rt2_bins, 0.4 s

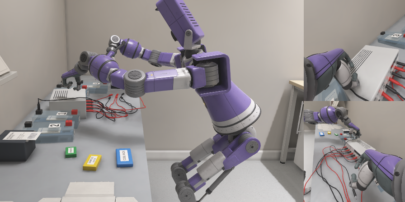R 522 -360 173, -29 29 -91, 71 70 0, 10, tips 17 29 107, 18 65 108, 7 44 74, -10 40 66. L 709 -53 136, 7 -19 -98, -93 35 -13, 11, tips 17 -29 106, 17 -65 107, 7 -44 74, -10 -40 66. Base. Camera 430 1479 518, -8 -96 -27, -100 8 4

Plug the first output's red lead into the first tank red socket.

0 128 128 128 128 128 128 229 128 128 128 128 128 128 128 128 128 128 128 128 114 106 131 93 165 146 226 128 128 128 128 128 128 128 128 128 128 128 128 128 128 128
